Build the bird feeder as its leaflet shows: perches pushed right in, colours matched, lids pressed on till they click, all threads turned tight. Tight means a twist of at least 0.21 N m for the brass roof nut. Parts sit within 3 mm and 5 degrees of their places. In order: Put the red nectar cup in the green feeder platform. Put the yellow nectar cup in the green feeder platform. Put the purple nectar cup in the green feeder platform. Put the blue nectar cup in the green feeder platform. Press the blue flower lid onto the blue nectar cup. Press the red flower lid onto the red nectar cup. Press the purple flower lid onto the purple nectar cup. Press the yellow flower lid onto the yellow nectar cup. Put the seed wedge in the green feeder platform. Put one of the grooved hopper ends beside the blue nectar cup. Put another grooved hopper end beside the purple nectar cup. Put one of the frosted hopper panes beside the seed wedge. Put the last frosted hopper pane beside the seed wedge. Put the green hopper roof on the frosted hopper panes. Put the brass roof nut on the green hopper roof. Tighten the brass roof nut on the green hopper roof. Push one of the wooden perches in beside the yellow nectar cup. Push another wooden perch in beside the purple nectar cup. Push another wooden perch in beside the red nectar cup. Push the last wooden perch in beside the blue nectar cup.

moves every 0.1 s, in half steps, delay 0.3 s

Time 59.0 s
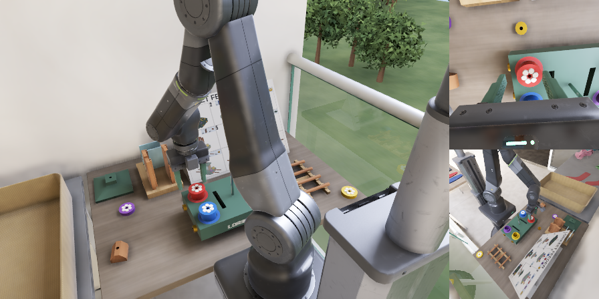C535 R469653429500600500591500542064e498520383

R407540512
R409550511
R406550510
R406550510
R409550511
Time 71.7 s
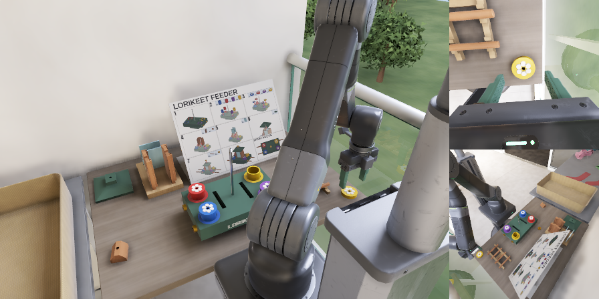C535 R597673445500600500591500542072e559535415

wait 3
R497506499
R496514500
R496530500
R496544500
R497544499
R499534498
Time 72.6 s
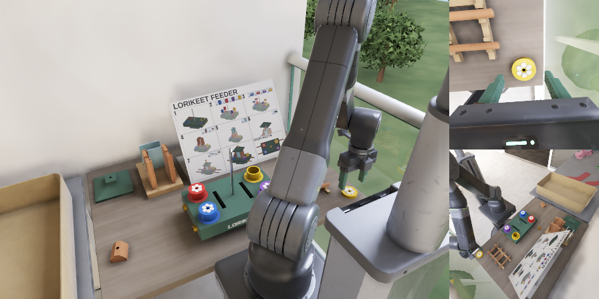C535 R597675445500600500591500542072e560536416

R499518498
hold
hold
R500498500500500500460
R500500500500500500460
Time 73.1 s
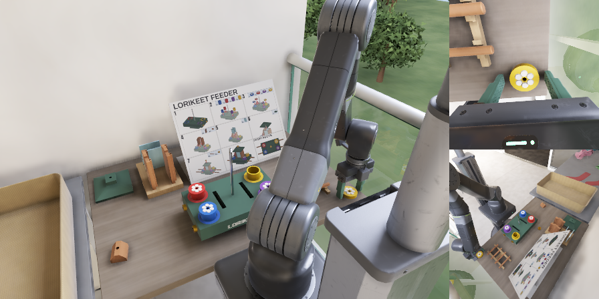C535 R596684445500600500591500542072e563542422

R499500498500500500460
hold
R497498499500500500460
R497498499500500500460
R500498500500500500490
R499498498500500500490
